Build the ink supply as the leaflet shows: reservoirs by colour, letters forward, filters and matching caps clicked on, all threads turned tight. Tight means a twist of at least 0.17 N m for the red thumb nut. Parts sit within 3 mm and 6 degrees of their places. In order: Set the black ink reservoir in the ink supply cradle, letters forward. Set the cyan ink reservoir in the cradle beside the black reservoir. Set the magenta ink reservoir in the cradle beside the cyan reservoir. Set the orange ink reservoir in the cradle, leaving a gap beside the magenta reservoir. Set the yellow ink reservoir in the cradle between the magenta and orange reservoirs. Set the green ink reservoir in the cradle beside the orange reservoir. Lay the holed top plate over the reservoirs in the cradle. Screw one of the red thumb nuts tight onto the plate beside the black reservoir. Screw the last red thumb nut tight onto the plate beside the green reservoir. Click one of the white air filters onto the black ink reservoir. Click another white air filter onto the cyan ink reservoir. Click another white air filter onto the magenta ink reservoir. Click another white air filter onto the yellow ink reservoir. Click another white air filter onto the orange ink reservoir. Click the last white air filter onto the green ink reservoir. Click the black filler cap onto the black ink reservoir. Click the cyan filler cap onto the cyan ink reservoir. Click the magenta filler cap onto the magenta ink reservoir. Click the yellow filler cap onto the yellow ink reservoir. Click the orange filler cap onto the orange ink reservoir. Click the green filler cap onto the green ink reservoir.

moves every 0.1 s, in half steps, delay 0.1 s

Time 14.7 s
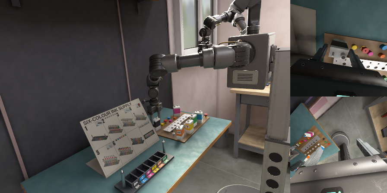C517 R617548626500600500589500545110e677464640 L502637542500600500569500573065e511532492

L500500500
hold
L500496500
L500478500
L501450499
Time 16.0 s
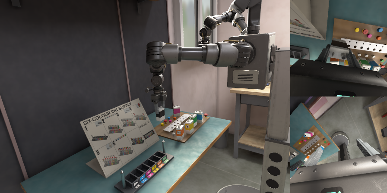C517 R617548626500600500589500545110e677464640 L511613525500600500569500573051e508515471

L469500372500522500500e513496375
L459500368500536500500e522498378
L452500367499546499500e529500376
L447500370500554500500e535508384
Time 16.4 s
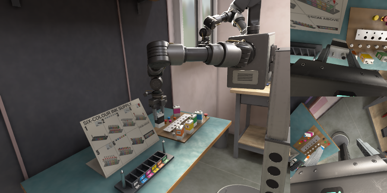C517 R617548626500600500589500545110e677464640 L506613500500600500578500563051e510515446

L442500369500560500500e539522391
L440500372499562501500
L440500372499566501500
L440498372499568501500
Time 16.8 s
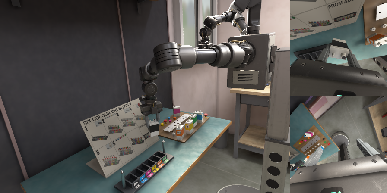C517 R617548626500600500589500545110e677464640 L495613475500600501595499530051e517518425

L440498374499568501500
L438500373499568501500
L438502373499566501500
L438506373499564501500
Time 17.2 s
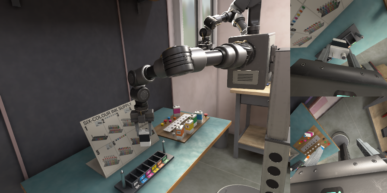C517 R617548626500600500589500545110e677464640 L483613451500600501599500485051e524521412

L437514374499560501500
L441524381499554501500
L450538398499544501500e484528523
L461548425499536501500e477536528
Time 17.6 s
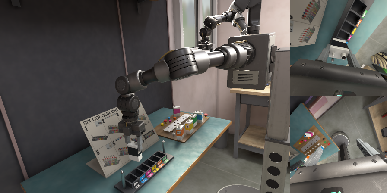C517 R617548626500600500589500545110e677464640 L471616426501600501586500448051e525523411

L476552455499524501500e484538526
L487544482499516501500
L494526497
hold
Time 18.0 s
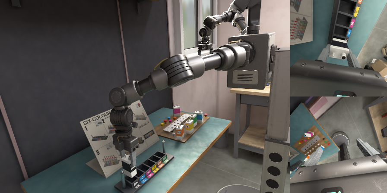C517 R617548626500600500589500545110e677464640 L466625415500600500575500434051e522529415

hold
hold
L501500501
hold
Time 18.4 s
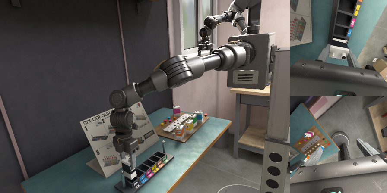C517 R617548626500600500589500545110e677464640 L466626416500600500574500433051e522530416

hold
L500510503
L502520504
L502526504
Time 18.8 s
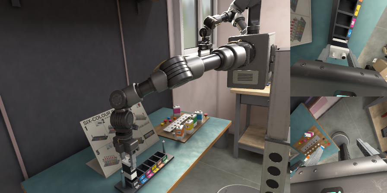C517 R617548626500600500589500545110e677464640 L466627416500600500574500433051e522530416

L501526501
L500526500
L503526500
L501524501
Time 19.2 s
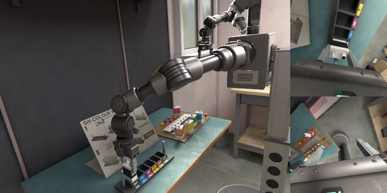C517 R617548626500600500589500545110e677464640 L466632416500600500574500433051e521533418

L501520501
L500512500
hold
hold
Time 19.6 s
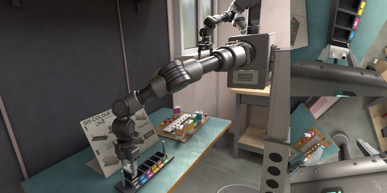C517 R617548626500600500589500545110e677464640 L466636416500600500574500433051e521535419

hold
L500502500500500500513
hold
L500500500
hold
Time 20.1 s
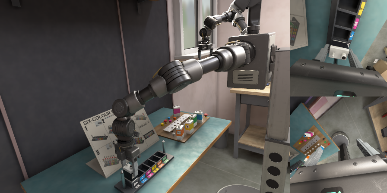C517 R617548626500600500589500545110e677464640 L466636416500600500574500433059e521535419

hold
hold
L501496501
L500480500
L501462501
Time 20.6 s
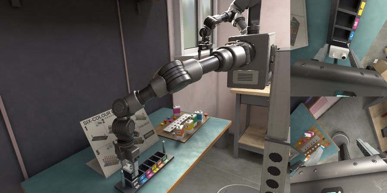C517 R617548626500600500589500545110e677464640 L466635416500600500574500433064e521535419

L504450504
L510450510
L518456519500498500500
L525464532500498500503
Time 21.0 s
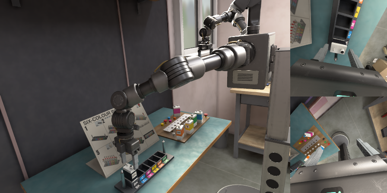C517 R617548626500600500589500545110e677464640 L467626417500600500574500433064e522531415

L541470553500498500500
L559472572501496499500
L576478591
L585484605500494500500
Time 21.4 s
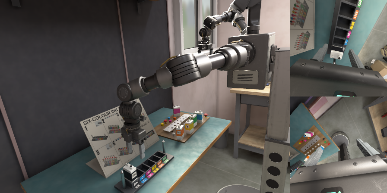C517 R617548626500600500589500545110e677464640 L474621426500600500575500434067e527528408

L590492612500494500500
Re499500499 L591496613501494499500e493494507
L594500613500494497500e481492523
L592500612500494497500e471494536
